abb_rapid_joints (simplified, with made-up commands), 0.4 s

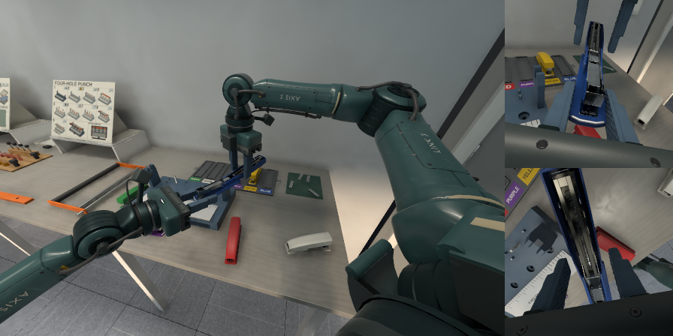R joints 111 46 -99 97 -73 94 -53, 468 -210 1072, -1 3 -100, -97 -25 0, 46. L joints 60 31 -71 112 -110 23 -3, 440 -102 1047, 25 -95 -20, -97 -25 0, 34. Torso joints 394. Base. Camera 107 -44 1341, 72 -41 -55, -49 -87 0
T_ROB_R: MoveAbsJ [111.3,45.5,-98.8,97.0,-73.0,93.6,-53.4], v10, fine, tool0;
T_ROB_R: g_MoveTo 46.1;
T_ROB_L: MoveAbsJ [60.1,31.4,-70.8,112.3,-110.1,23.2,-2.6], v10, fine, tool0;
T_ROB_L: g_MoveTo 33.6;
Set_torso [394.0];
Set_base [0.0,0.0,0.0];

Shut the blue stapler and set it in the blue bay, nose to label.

T_ROB_R: MoveAbsJ [110.8,50.5,-101.7,93.8,-75.6,93.4,-61.9], v150, fine, tool0;
T_ROB_L: MoveAbsJ [59.9,31.4,-70.8,112.3,-110.1,22.9,-2.8], v10, fine, tool0;
T_ROB_L: g_MoveTo 19.6;
Set_base [0.1,0.1,0.0];
